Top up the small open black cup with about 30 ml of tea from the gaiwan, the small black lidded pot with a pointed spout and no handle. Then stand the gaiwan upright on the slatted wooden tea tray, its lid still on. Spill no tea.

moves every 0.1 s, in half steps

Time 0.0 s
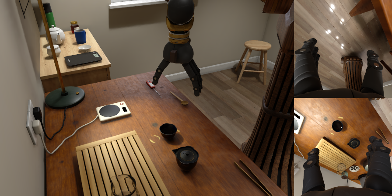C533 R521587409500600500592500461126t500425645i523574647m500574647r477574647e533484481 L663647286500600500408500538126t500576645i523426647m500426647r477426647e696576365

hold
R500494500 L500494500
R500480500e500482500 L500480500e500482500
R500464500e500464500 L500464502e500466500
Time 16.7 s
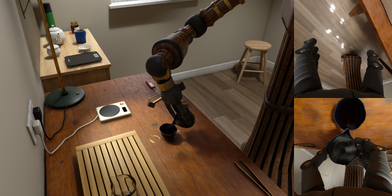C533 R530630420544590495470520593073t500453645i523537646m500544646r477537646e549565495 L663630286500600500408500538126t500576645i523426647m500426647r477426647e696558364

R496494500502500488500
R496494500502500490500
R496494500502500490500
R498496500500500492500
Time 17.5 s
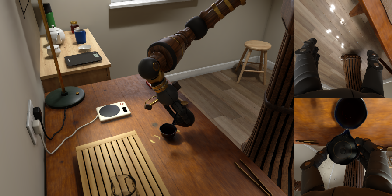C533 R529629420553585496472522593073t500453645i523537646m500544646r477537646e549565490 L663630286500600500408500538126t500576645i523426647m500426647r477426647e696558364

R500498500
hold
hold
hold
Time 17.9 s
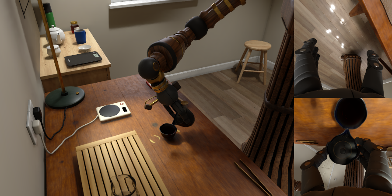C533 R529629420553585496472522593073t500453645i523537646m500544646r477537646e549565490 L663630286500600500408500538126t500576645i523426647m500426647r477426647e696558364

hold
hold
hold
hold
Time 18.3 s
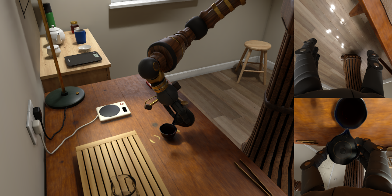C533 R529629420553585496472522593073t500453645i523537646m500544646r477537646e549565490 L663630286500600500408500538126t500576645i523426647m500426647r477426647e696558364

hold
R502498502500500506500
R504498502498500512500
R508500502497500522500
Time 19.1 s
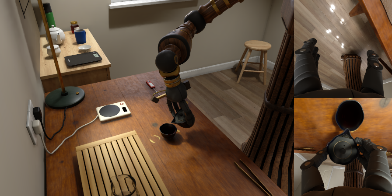C533 R531629420526596493466516593073t500453645i523537646m500544646r477537646e549561503 L663630286500600500408500538126t500576645i523426647m500426647r477426647e696558364

R498492496497500534500
R490488492495500534500
R482482488495500534500
R474480485497500534500
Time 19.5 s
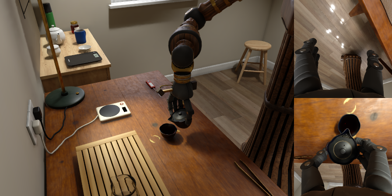C533 R528627419500599490463510592073t500453645i523537646m500544646r477537646e550560507 L663630286500600500408500538126t500576645i523426647m500426647r477426647e696558364

R465480481497500534500
R451480475497502532500
R439482470497502528500
R427490464496500518500
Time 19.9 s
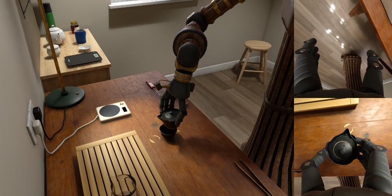C533 R517623413476596487462503592073t500453645i523537646m500544646r477537646e552565503 L663630286500600500408500538126t500576645i523426647m500426647r477426647e696558364

R417496460498500510500
R413498458498500508500
R413498458498500508500
R415498458500500506500
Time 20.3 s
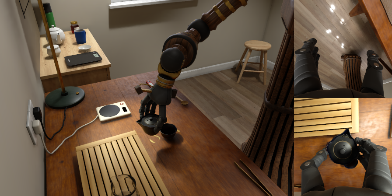C533 R497623404470594486462502592073t500453645i523537646m500544646r477537646e552569489 L663630286500600500408500538126t500576645i523426647m500426647r477426647e696558365

R419498460500500506500
R429500464498500506500
R439502472498498506500
R457508481
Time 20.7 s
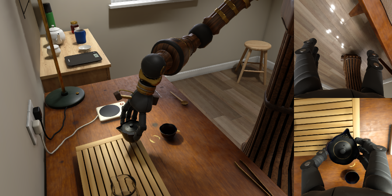C533 R481623396467593486461500592073t500453645i523537646m500544646r477537646e551569474 L663630286500600500408500538126t500576645i523426647m500426647r477426647e696558365

R474512487 L500498502
R488516492
R496518500
R500518502
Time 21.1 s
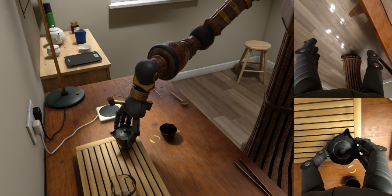C533 R477627394466593485461500592073t500453645i523537646m500544646r477537646e551569469 L663630286500600500408500538126t500576645i523426647m500426647r477426647e696558365

R502512502
R502504500500500502500
hold
hold
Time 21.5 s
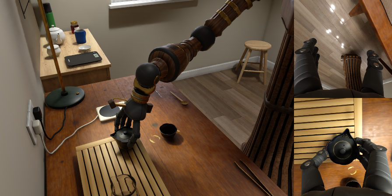C533 R477629394465593486461500592073t500453645i523537646m500544646r477537646e552569468 L663630286500600500408500538126t500576645i523426647m500426647r477426647e696558365

hold
hold
Rt500514499i500493499m500492500r500493499
Rt500501500i500499500m500499500r500499500
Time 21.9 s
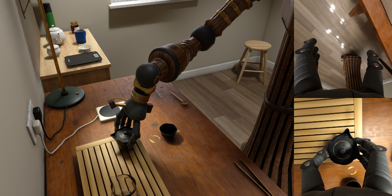C533 R477629394465593486461500592073t500453645i523537646m500544646r477537646e552569468 L663630286500600500408500538126t500576645i523426647m500426647r477426647e696558365

Rt500499500i500501500m500501500r500501500
Rt500497500i500503500m500503500r500503500
Rt500497500i500504500m500504500r500504500
Rt500494500i500511500m500507500r500511500
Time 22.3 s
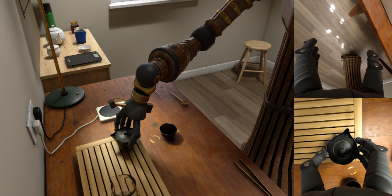C533 R477629394465593486461500592079t500450645i523540646m500547646r477539646e552569468 L663630286500600500408500538126t500576645i523426647m500426647r477426647e696558365

Rt500487500i500517500m500511500r500517500
R500500500t500491500i500514500m500508500
Rt500496500m500504500
hold
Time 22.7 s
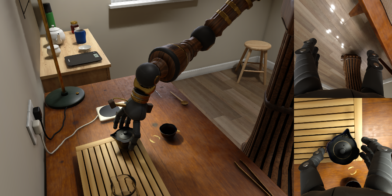C533 R477629394465593486461500592097t500441645i523555647m500556647r477555647e552569468 L663630286500600500408500538126t500576645i523426647m500426647r477426647e696558365

hold
hold
hold
hold
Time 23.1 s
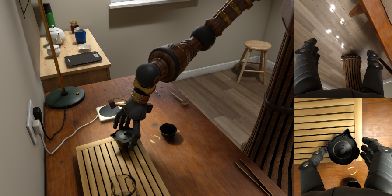C533 R477629394465593486461500592095t500443645i523556647m500556647r477556646e552569468 L663630286500600500408500538126t500576645i523426647m500426647r477426647e696558365

R500496502t500497500i500503500m500503500r500503500
R502488502
R506472502t500495500i500505500m500505500r500505500
R508454504i500504500m500504500r500504500
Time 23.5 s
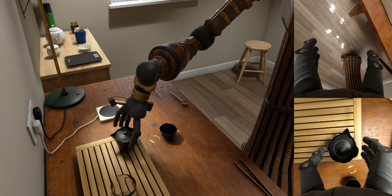C533 R478626394465593486461500592101t500440645i523558647m500559647r477559646e551569470 L663630286500600500408500538126t500576645i523426647m500426647r477426647e696558365

R512438506t500495500i500505500m500505500r500505500
R514426508t500496500
R514424506
R512430504
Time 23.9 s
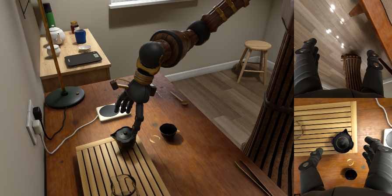C533 R481611395465593485461500592110t500435645i523563647m500563647r477563647e548565476 L663630286500600500408500538126t500576645i523426647m500426647r477426647e696558365

R508444504
R506464504
R504480502
hold
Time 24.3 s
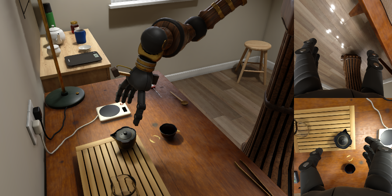C533 R482603396465593486461500592111t500435645i523563647m500563647r477563647e545562478 L663630286500600500408500538126t500576645i523426647m500426647r477426647e696558365

hold
hold
hold
hold
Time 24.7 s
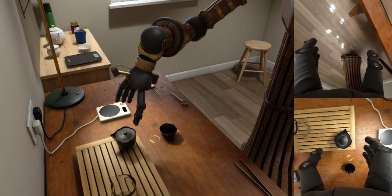C533 R482602396465593486461500592111t500435645i523563647m500563647r477563647e545562478 L663630286500600500408500538126t500576645i523426647m500426647r477426647e696558365

hold
hold
hold
hold
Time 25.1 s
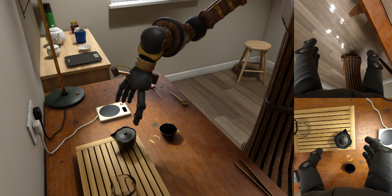C533 R482602396465593486461500592111t500435645i523563647m500563647r477563647e545562478 L663630286500600500408500538126t500576645i523426647m500426647r477426647e696558365

hold
hold
hold
hold
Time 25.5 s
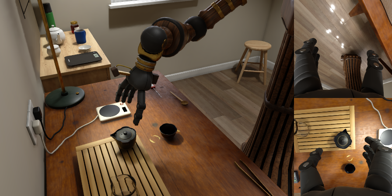C533 R482602396465593486461500592111t500435645i523563647m500563647r477563647e545562478 L663630286500600500408500538126t500576645i523426647m500426647r477426647e696558365

hold
hold
hold
hold
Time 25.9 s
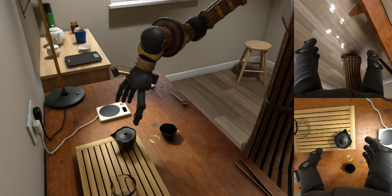C533 R482602396465593486461500592111t500435645i523563647m500563647r477563647e545562478 L663630286500600500408500538126t500576645i523426647m500426647r477426647e696558365

done
